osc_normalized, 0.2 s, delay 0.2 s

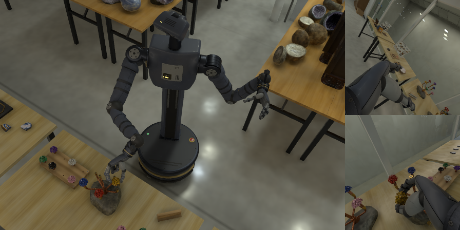R 762 -189 227, 77 12 -63, 18 -98 3, 36, tips 15 20 124, 24 70 125, 7 73 125, -11 43 56, -22 42 51. L 320 466 404, 69 -70 -18, -70 -71 4, 96, tips 15 12 123, 21 -106 124, 4 -106 125, -13 -107 122, -28 -104 102. Base. Camera 1415 115 1618, -62 -4 -78, -13 99 5

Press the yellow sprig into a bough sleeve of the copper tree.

[0.002, 0.003, -0.047, 0.000, 0.000, 0.000, 0.57, 0.000, -0.011, 0.002, 0.000, 0.000, 0.000, 0.005, -0.006, -0.006, 0.000, 0.000, 0.000, 0.000, 0.000, 0.000, 0.000, 0.000, 0.000, 0.000, 0.000, 0.000, -1.00, 0.000, 0.000, 0.000, 0.000, 0.000, 0.000, 0.000, 0.000, 0.000, 0.000, 0.000, 0.000, 0.000, 0.000, 0.000, 0.000, 0.000, 0.000]
